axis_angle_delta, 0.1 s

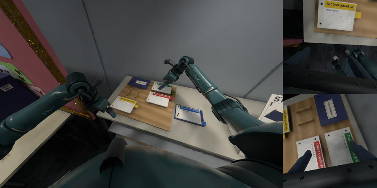R 603 -281 97, 29 42 -86, 81 -59 -1, 110. L 423 105 123, 16 -13 -98, -65 -76 -1, 110. Base. Camera 109 -17 520, 70 -15 -70, -21 -98 0

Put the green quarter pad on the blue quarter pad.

right position: 3.9 0.5 -1.1; rotation: -0.48 0.28 0.83 3.1
left position: 0.0 0.0 0.0; rotation: -0.81 0.58 -0.11 0.1
base: 0.0 0.0 0.0
